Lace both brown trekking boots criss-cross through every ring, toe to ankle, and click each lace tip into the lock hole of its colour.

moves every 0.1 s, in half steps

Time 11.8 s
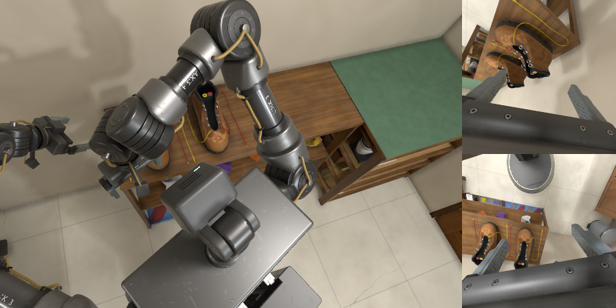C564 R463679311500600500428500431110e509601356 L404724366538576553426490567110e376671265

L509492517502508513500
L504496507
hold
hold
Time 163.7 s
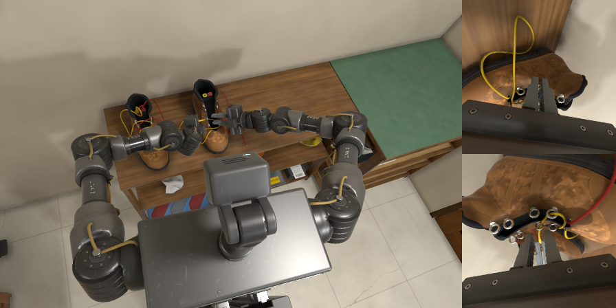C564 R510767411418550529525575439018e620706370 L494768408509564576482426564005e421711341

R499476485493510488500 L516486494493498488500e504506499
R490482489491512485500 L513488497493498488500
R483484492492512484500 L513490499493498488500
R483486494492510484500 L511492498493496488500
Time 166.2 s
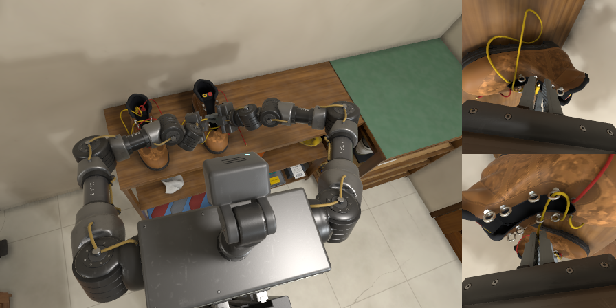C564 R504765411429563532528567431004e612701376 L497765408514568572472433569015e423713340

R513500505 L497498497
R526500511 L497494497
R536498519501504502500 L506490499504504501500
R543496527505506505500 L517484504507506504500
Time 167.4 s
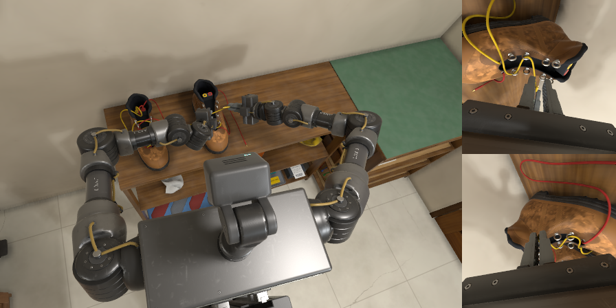C564 R527764426429554545515574434004e628701368 L507758411521559578486423562015e426708344

R486504507499502504500 L511506521508508502500
R482504506 L511504523508508502500
R484504504499502504500 L509504523507508504500
R488502505 L512504519507506504500
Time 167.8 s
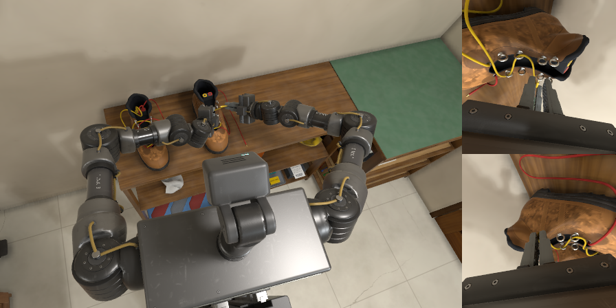C564 R523765427428553545512574433004e625703369 L510759416524555580491420559015e428705345

R493502502500500502500 L507502512504504501500
hold
hold
hold
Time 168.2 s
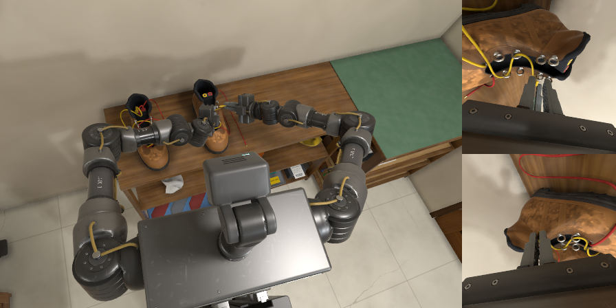C564 R523765428427552545512574433004e624703369 L510759417525555580492419558015e429705346

hold
hold
R498498500
R494498499500498502500
R492498498499496504500
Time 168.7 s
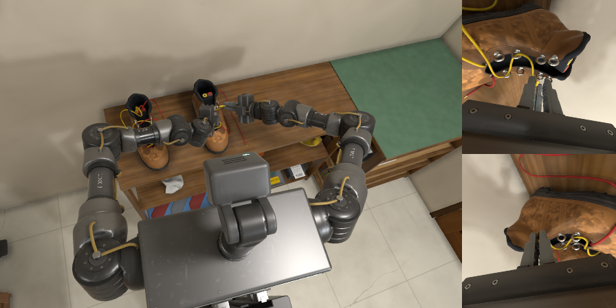C564 R522765427427552544512574433004e624704369 L510759417525555580492419558015e429705346

R490500498 L500500500
R488500497503498503500 L500506510
R486500497507500504500 L497514520
R486500497507500504500 L497514520
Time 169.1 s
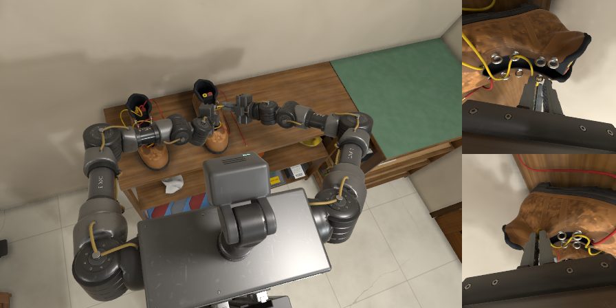C564 R520765427425550544511575435004e623705369 L510760419525555580492419558015e430705346

R484498496505500503500 L496510516e507496504
R484496496504498501500 L497508512
R487496495504498501500e493498504 L499508512
R493498496 L502508511
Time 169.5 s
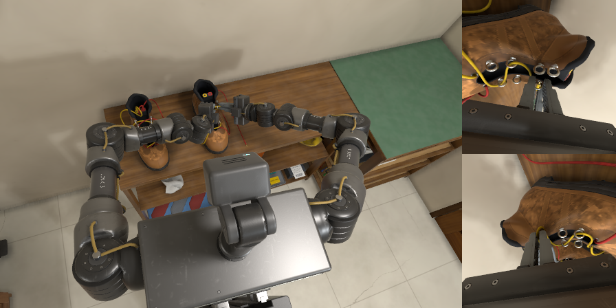C564 R517764426424546545510578438004e622706369 L510763422525555580492419558015e431705347

L503506511
L502504507
L501502502
hold
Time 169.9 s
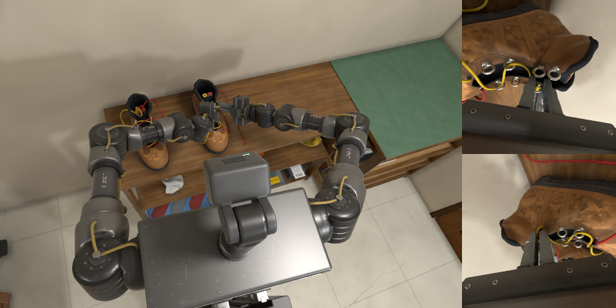C564 R517764426424546545510578438004e622706370 L510764424525555580492419558015e433705347

L500500500500500500486
hold
hold
hold
hold
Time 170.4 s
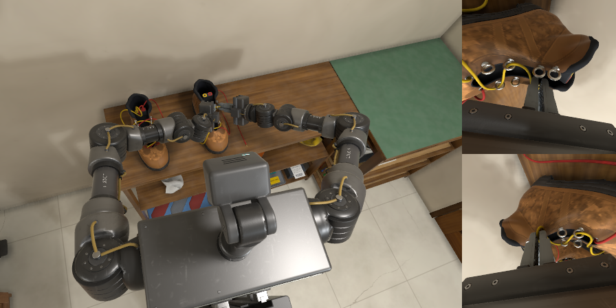C564 R517764426424546545511578438004e622706370 L510764424525555580492419558005e433705347

hold
R498498500500500500510
R500498500500502500508
hold
R500500500
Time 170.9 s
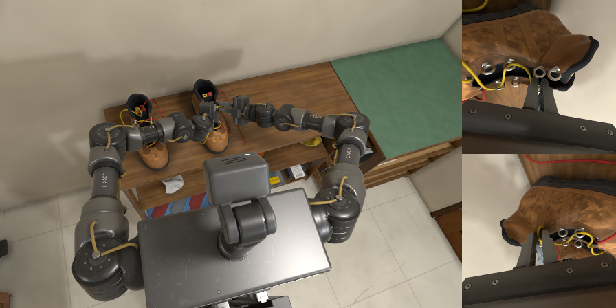C564 R517764426424546546510578438012e622706370 L510764424525555580492419558005e433705347

L498498500499494504500
L493498496499482512500
L491496494498476516500
R502500500 L492496492499476512500
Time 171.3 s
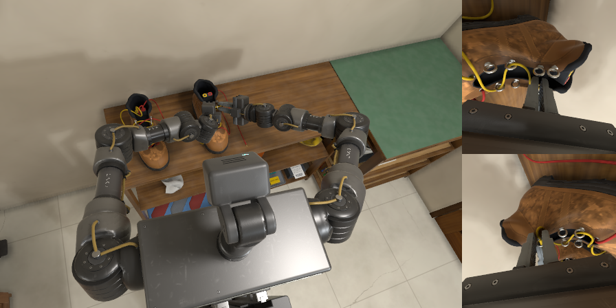C564 R516764426424546546510578438012e622706370 L509763423513557581491419558005e437707347

R504500501 L492496492500480508500
L492496492501480506500
R502498500 L492496490501476506500
R506498499 L493494486498472508500
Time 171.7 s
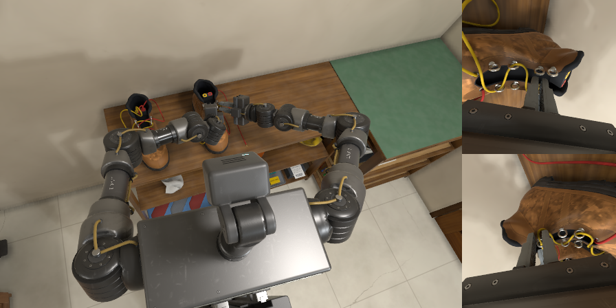C564 R517764426424546546510578438012e622706369 L507763421494557582485418556005e443711346

R508498500 L490494481498472508500
R508498500 L490496481501476504500
L488496483502482500500
L485494484500488500500
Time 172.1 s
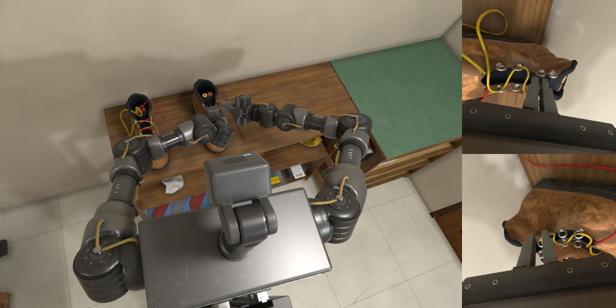C564 R519764426424546546510578438012e623706369 L505761417480557580479418553005e448718344

R501496496 L487494486
R505490487 L495492488
R509482482500496500506 L502490490499506496500
R506474477498492500500 L504488493499514487500
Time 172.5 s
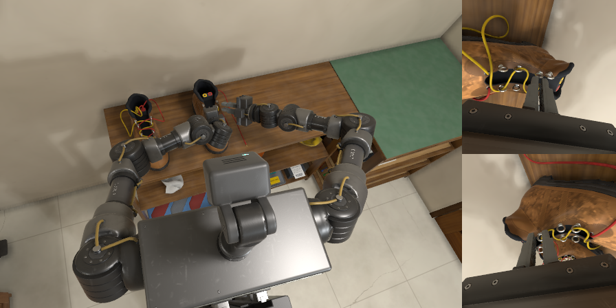C564 R519762424424546545511578438012e625704368 L504760415481558579478419554005e446720342

R500472475496488499500 L503486497498520481500
R496472474494488499500 L502486499497524477500e440480502
R491474477494488499500 L502488499497524477500
R486476480495484497500 L502488500497524477500
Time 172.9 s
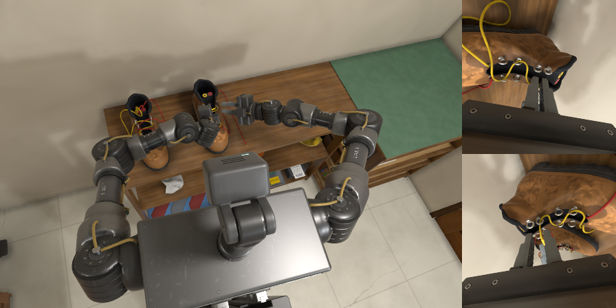C564 R519755418420549536518575437018e628700369 L505757415505560580475423559005e435717342

R481480483493482496500 L503490503497524479500
R477480484493482496500 L503490503497526477500
R480486489494486499500 L501492502498520483500
R489492495 L498496500500510492500
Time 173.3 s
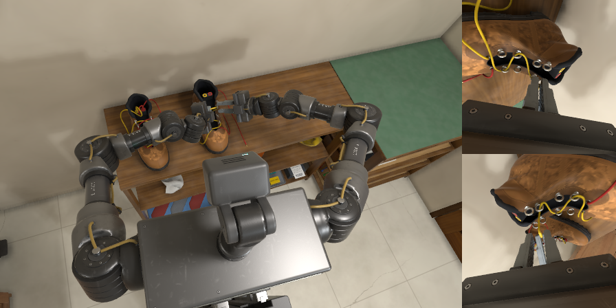C564 R514752416418551524526572436018e625695371 L505755415525559576474428564005e424714340

L500498500
hold
hold
hold
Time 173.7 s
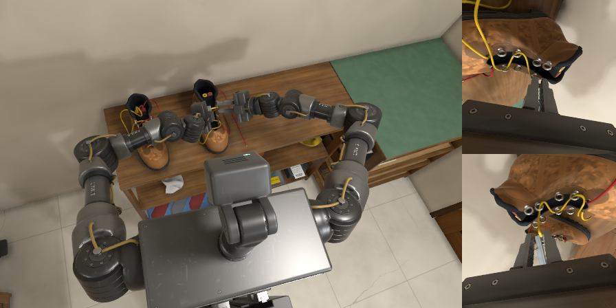C564 R515752416418551524526572436018e625695372 L506755415526559576474428564005e424714340

R489508503
R482514508
R482514508
R488510505
